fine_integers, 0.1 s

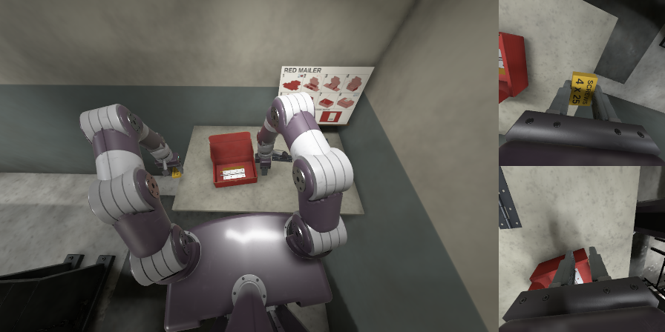R 403 -150 117, -13 0 -99, -98 13 13, 29. L 454 288 135, -1 0 -100, 0 100 0, 40. Base. Camera 0 -21 861, 51 -7 -86, -14 -99 -1
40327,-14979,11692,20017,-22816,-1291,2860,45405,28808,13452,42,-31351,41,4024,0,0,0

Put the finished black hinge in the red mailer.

43403,-19288,11727,19640,-23417,-843,2860,45415,28807,13465,41,-31346,27,3059,2,-10,4
